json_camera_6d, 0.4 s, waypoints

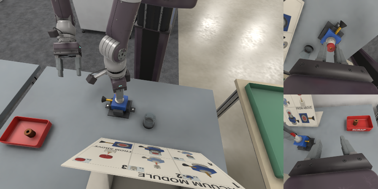R -299 -87 609, 8 100 0, -99 8 -12, 61. L -95 -6 610, -6 57 82, -31 -79 53, 26. Base. Camera 1449, 6 -57 -82
{"right": {"position": [-0.299, -0.087, 0.609], "rotation": [0.122, -0.007, -0.993, -0.990, 0.076, -0.122], "gripper": 0.061}, "left": {"position": [-0.095, -0.006, 0.610], "rotation": [-0.950, 0.220, -0.222, -0.307, -0.794, 0.525], "gripper": 0.026}, "base": [0.000, 0.000, 0.000]}

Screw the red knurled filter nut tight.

{"right": {"position": [-0.299, -0.087, 0.609], "rotation": [0.122, -0.007, -0.993, -0.990, 0.077, -0.122], "gripper": 0.061}, "left": {"position": [-0.096, -0.006, 0.610], "rotation": [-0.887, -0.404, 0.223, 0.458, -0.717, 0.525], "gripper": 0.020}, "base": [0.000, 0.000, 0.000]}
